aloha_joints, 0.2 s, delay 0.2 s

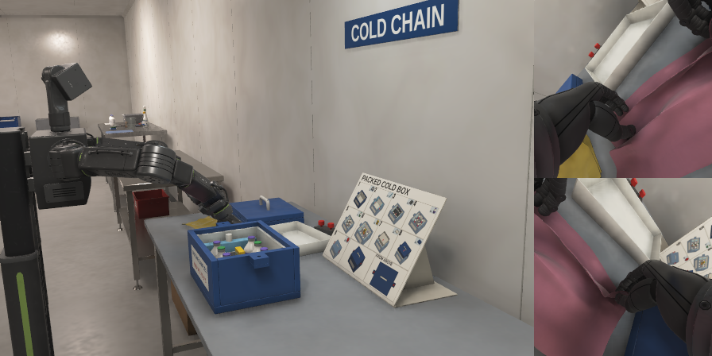R joints 94 48 -121 98 54 -56 70, 558 -267 34, -15 -16 -98, 99 -9 -14, 0, tips 13 37 102, 17 47 105, 3 47 105, -10 43 102, -23 45 92. L joints 83 -1 -112 70 50 -57 84, 575 -100 18, -1 0 -100, -99 15 1, 25, tips 13 -20 104, 18 -58 105, 3 -58 105, -11 -59 102, -23 -60 92. Torso joints 720. Base. Camera 120 -1801 563, 33 92 -18, 94 -35 -4
[1.441, -0.025, -1.954, 1.224, 0.869, -0.990, 1.472, 0.31, 0.013, -0.020, 0.104, 0.018, -0.058, 0.105, 0.003, -0.058, 0.105, -0.011, -0.059, 0.102, -0.023, -0.060, 0.092, 1.638, 0.830, -2.106, 1.706, 0.936, -0.985, 1.218, 0.00, 0.013, 0.037, 0.102, 0.017, 0.047, 0.105, 0.003, 0.047, 0.105, -0.010, 0.043, 0.102, -0.023, 0.045, 0.092, 0.720, 0.000, 0.000, 0.000]

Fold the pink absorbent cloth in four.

[1.438, -0.026, -1.955, 1.221, 0.863, -0.988, 1.474, 0.25, 0.013, -0.025, 0.104, 0.018, -0.054, 0.105, 0.003, -0.053, 0.105, -0.011, -0.054, 0.102, -0.023, -0.056, 0.092, 1.638, 0.830, -2.106, 1.705, 0.936, -0.984, 1.217, 0.00, 0.013, 0.041, 0.100, 0.018, 0.044, 0.103, 0.003, 0.046, 0.103, -0.010, 0.044, 0.102, -0.023, 0.046, 0.092, 0.720, 0.000, 0.000, 0.000]
